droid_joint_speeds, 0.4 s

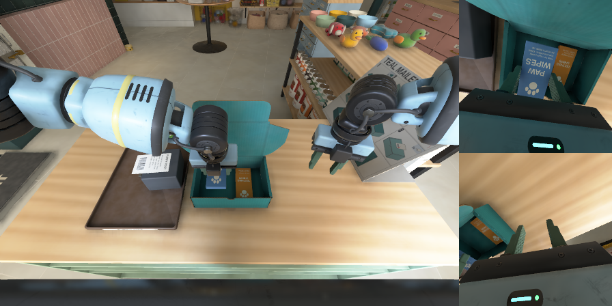R joints 141 50 -121 114 -82 73 -102, 468 -255 153, 0 0 -100, -33 -94 0, 44. L joints 128 17 -111 107 -99 70 -89, 481 38 114, 22 0 -98, 0 -100 0, 56. Torso joints 391. Base. Head 0 50. Camera 197 0 539, 64 0 -77, 0 -100 0

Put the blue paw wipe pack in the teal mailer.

[0.00, 0.00, 0.00, 0.00, 0.00, 0.00, 0.00, 0.60, -0.21, -0.05, -0.12, -0.15, -0.21, -0.13, -0.02, 0.59, 0.000, 0.000, 0.000, 0.000, 0.00, 0.00]
